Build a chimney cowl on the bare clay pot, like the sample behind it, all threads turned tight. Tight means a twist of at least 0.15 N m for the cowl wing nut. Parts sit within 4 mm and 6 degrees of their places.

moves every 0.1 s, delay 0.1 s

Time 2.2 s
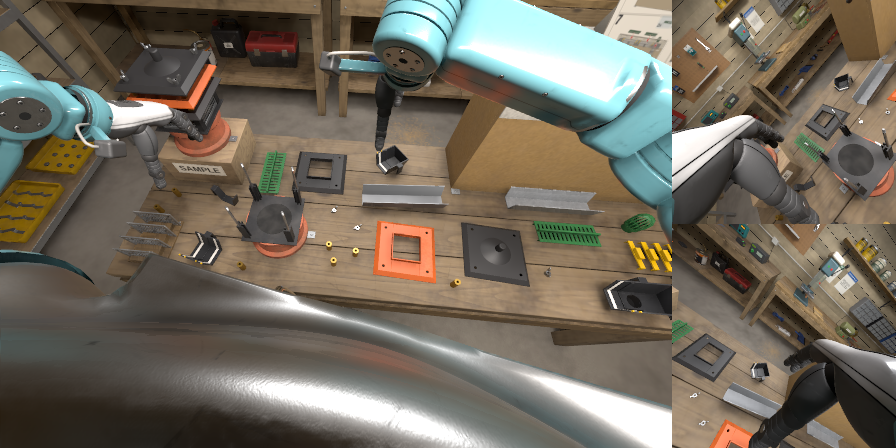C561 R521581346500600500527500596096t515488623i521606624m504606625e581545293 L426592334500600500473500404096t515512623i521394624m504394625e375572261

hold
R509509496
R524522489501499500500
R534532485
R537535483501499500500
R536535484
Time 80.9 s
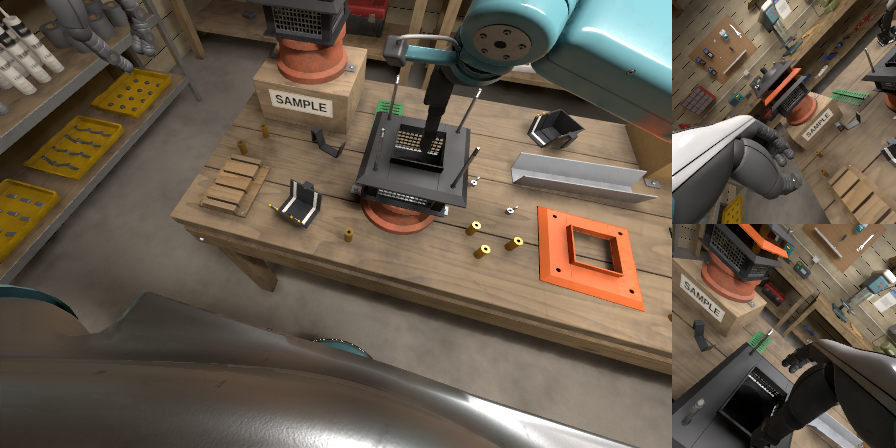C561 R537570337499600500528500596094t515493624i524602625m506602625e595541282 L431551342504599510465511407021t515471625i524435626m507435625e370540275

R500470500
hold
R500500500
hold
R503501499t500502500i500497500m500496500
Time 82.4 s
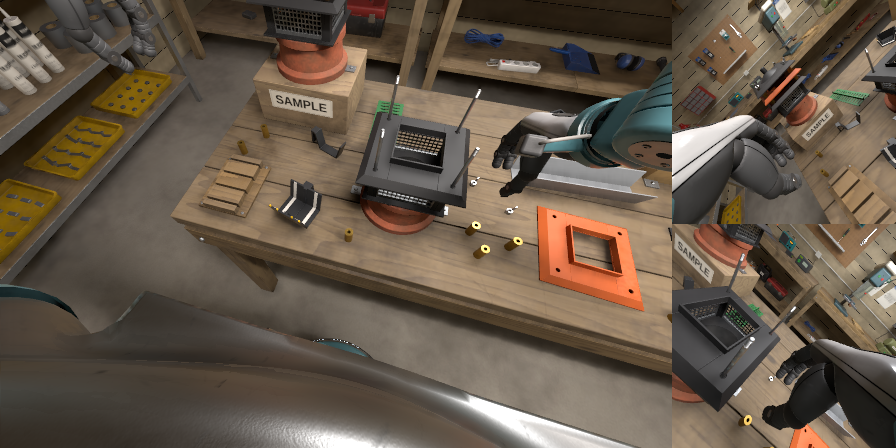C561 R568585316499600498522502597041t515519625i524574626m506575626e622548254 L431551342504599510465511407021t515471625i524435626m507435625e370540275

R515543470499498500500t500505499i500495499m500496499
R514543473t500502500i500499500m500499500
R510536481499499500500
R505527489t500499500m500501500e503504487
R502515496
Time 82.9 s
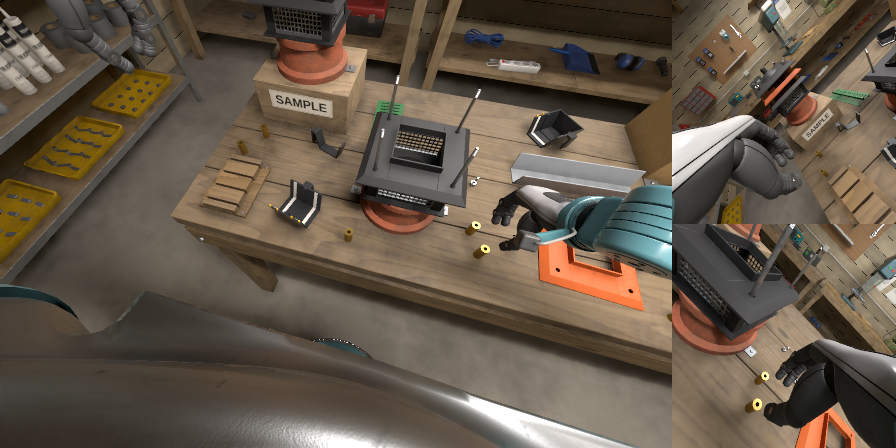C561 R574606303499600496520504598036t515521625i524572625m506572625e628555235 L431551342504599510465511407021t515471625i524435626m507435625e370540276

hold
hold
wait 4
R500500501
hold
hold
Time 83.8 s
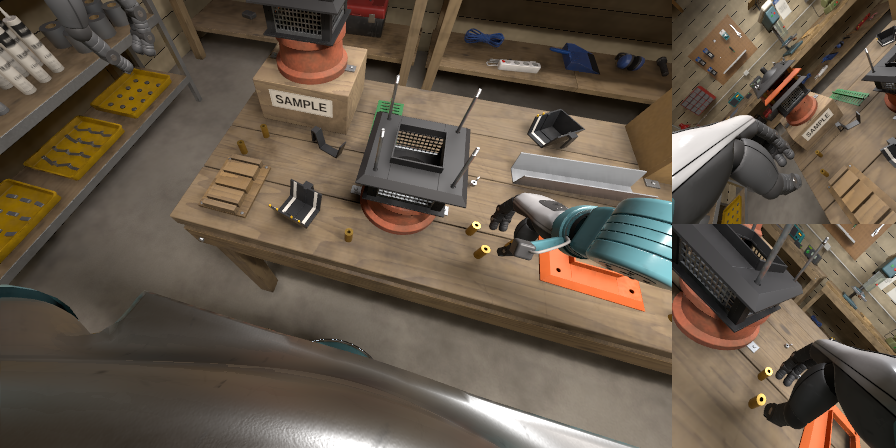C561 R575608302499600496520504598036t515521624i524572625m506573625e628555234 L431551342504599510465511407021t515471625i524435626m507435625e370540275

hold
R501515500t500505500i500495500m500495500
R502530500
R502533500i500494500
R500526500t500504500i500494500m500495500
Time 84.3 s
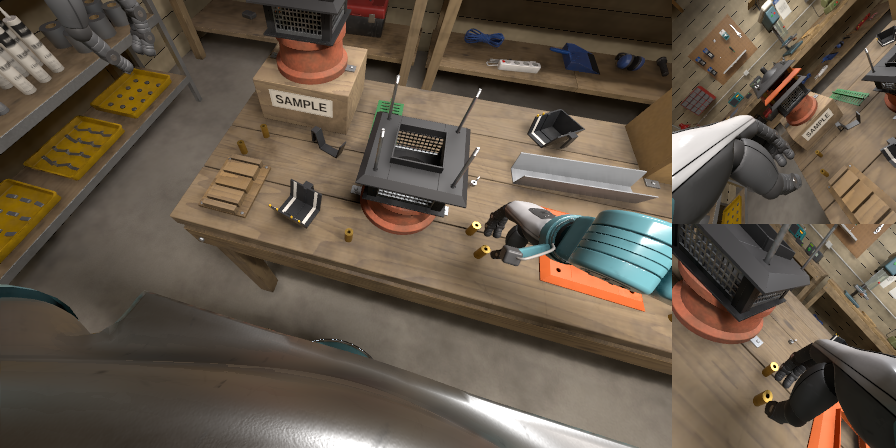C561 R575616302499600496520504598028t515525624i524568626m506568625e628557233 L431551342504599510465511407021t515471625i524435626m507435625e370539275

R500518500t500504500i500494500m500495500
R500511500t500504500i500494500
R500506500t500504500i500494500m500495500
Rt500504500i500494500m500495500
Rt500504500i500494500m500495500
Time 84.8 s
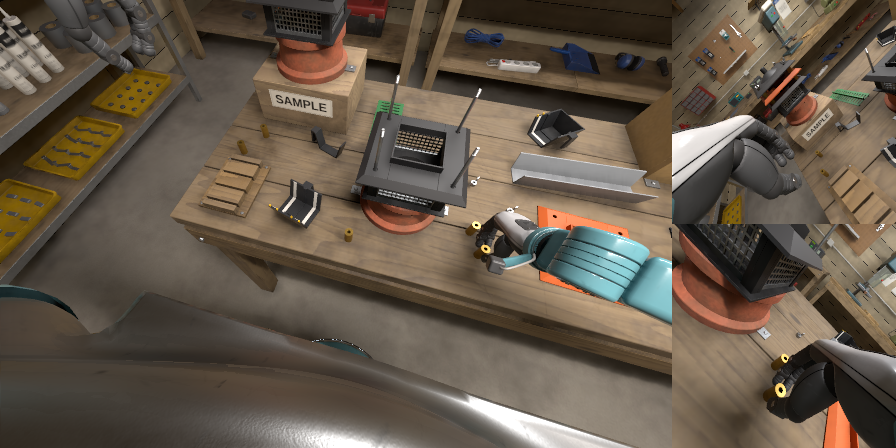C561 R575623302499600496520504598016t515530624i524560626m506562625e627561233 L431551342504599510465511407021t515471625i524435626m507435625e370540275

Rt500502500i500498499m500495500
Rt500499500m500495500
Rm500495500
Rt500505499i499496500m500500499
Rt501510497i499495499m500500498
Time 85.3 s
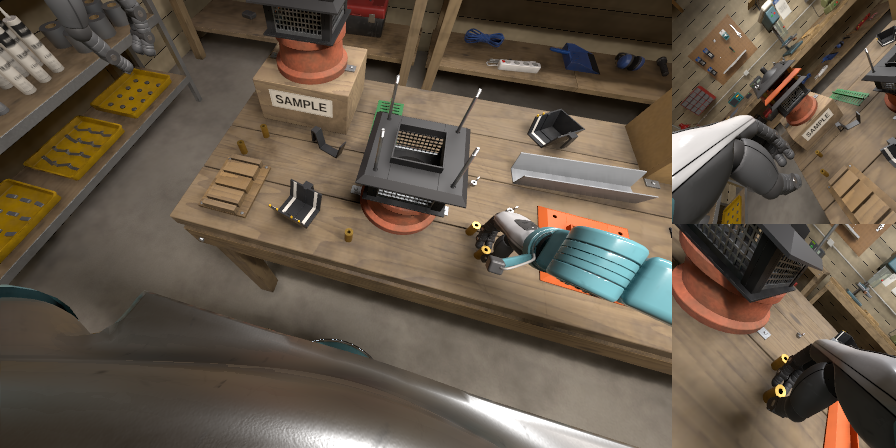C561 R575623302499600496520504598012t515529625i524557625m506556626e627561233 L431551342504599510465511407021t515471625i524435626m507435625e370540275

Rt501511497
Rt501509498i499495498m500498499
Rm500497499
hold
hold
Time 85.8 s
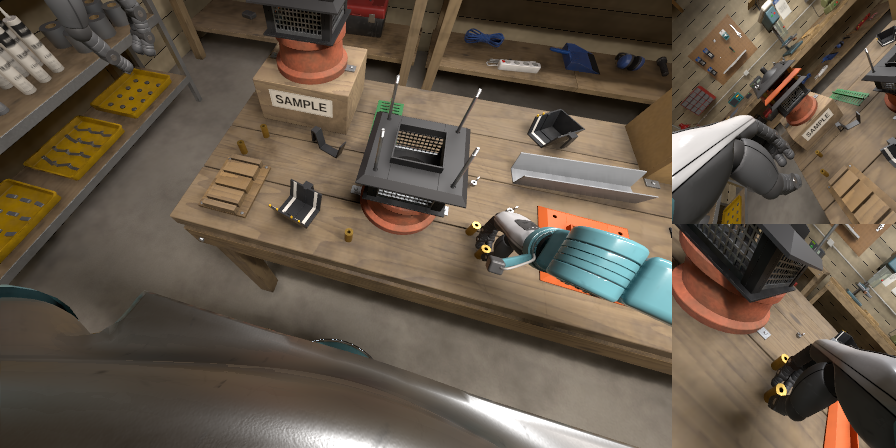C561 R575623302499600496520504598009t515533624i524557626m506557625e627561233 L431551342504599510465511407021t515471625i524435626m507435625e370540275

R500482500
R499463501
R497451503e504480507
R495449505500501500500t502508498i498494498e502480512
R493448507t502510498i498493498m500496499e499482517
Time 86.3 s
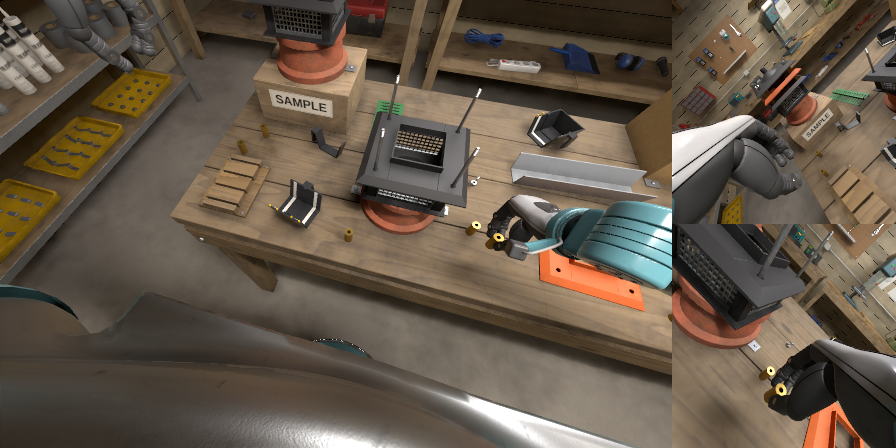C561 R575608303499600497520504598009t515533624i524557626m507557625e628556234 L431551342504599510465511407021t515471625i524435626m507435625e370540275

R492448508500502500500t502511497e498483520
R491449509e495482524
R490449511500502500500i498492497m499496498e494481526
R488450512t502510497e491480529
R485451513500501500500e487478532
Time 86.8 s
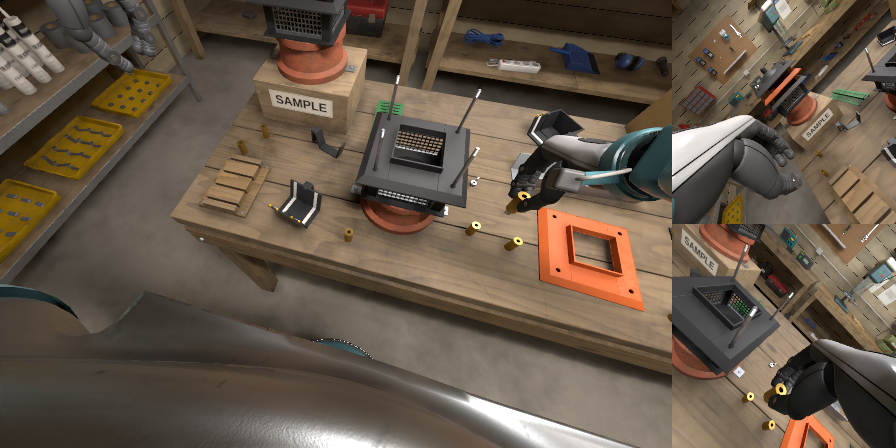C561 R570581308499600497523503597009t515533624i524557626m506557625e627547245 L431551342504599510465511407021t515471625i524435626m507435625e370540275

R481453514500502500500
R477456515500502500500
R469463514e475467535
R462472512500501500500e474458530
R466486508500502500500e478464521
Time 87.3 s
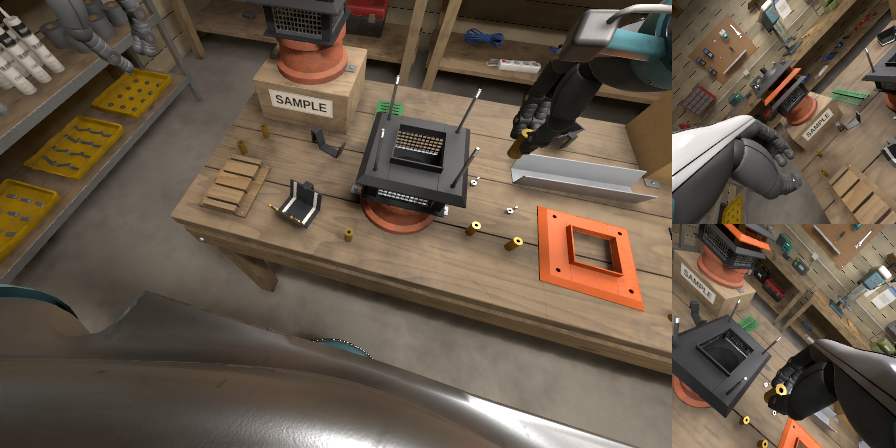C561 R557558315499600496525504597009t515533624i524556626m506556625e617533263 L431551342503599510465511407021t515471625i524435626m507435625e370540275

R475499504e484478513
R487503502e490490507
Rt502509497m500498499
Rt502507498i499494498m500499500
hold
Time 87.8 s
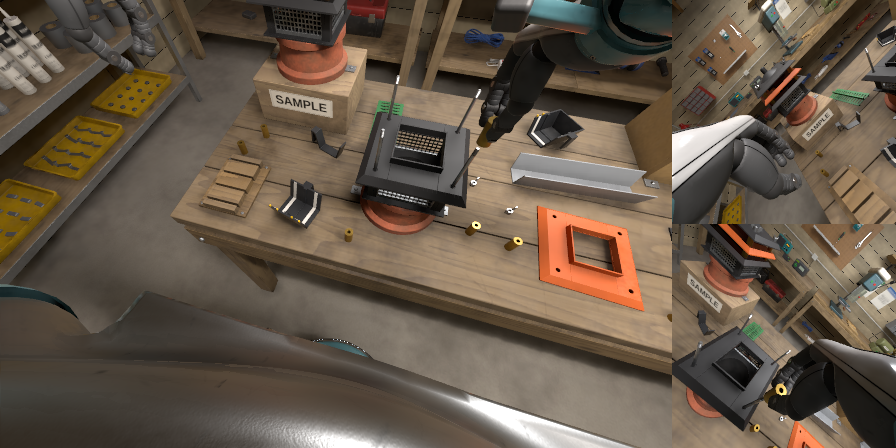C561 R548557317499600496527504596009t515532624i524556626m506557625e610523270 L431551342504599510465511407021t515471625i524435626m507435625e370540275

R500500500501500500500
R501502500503500502500
R501505499505500504500
R501505499504500503500
R500505500
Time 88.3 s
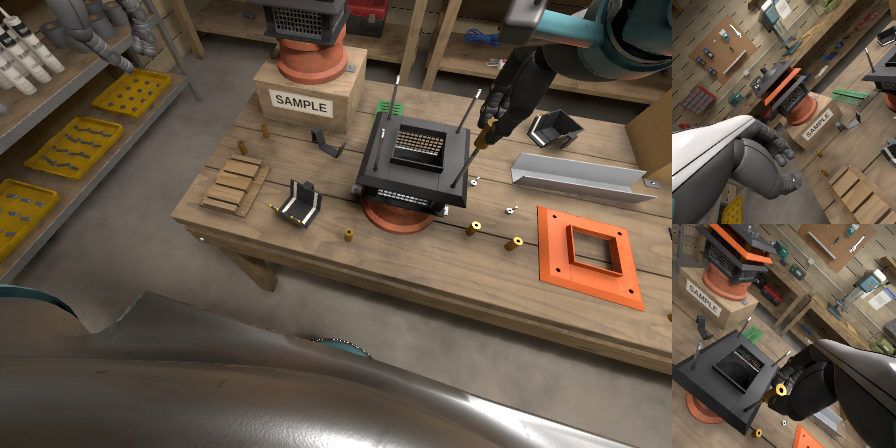C561 R548558317495600501527500596009t515532624i524556626m506557625e611524268 L431551342504599510465511407021t515471625i524435626m507435625e370540275

R500506500
R500509500
R500517500
R500526500
R500530500
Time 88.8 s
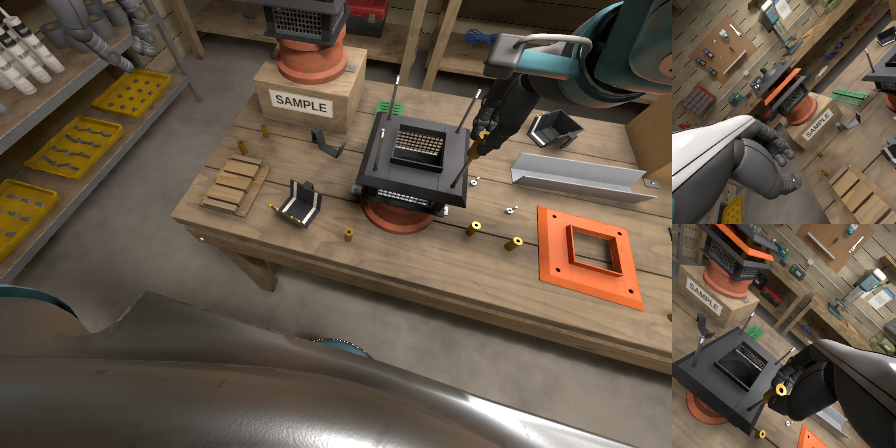C561 R548565317495600502527500596009t515532624i524556626m506557625e612527268 L431551342504599510465511407021t515471625i524435626m507435625e370540275

R500530500
R500529499
R500527499e502512499
R500520500
R500512500
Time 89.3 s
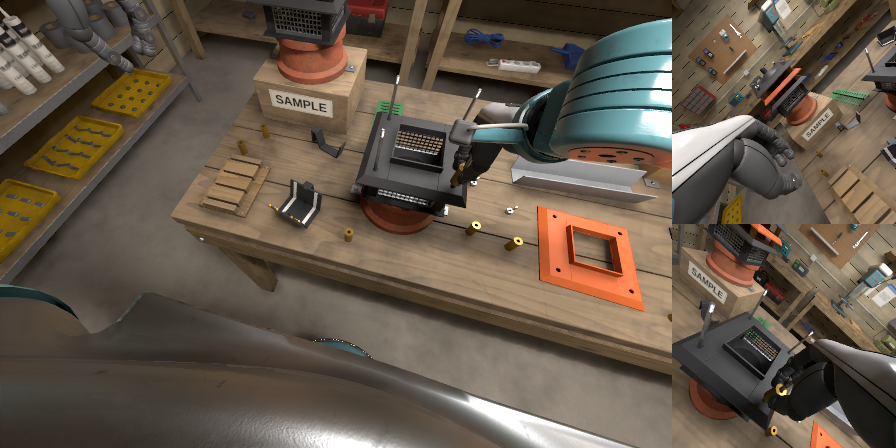C561 R548579316495600502527500596009t515532624i524556626m506557625e613536268 L431551342504599510465511407021t515471625i524435626m507435625e370539275

R500505500
hold
hold
Rt501504499i499497499m500499500
R500499500t499500500i500499500m500500501
R500498500t500499500i500501500m500501500
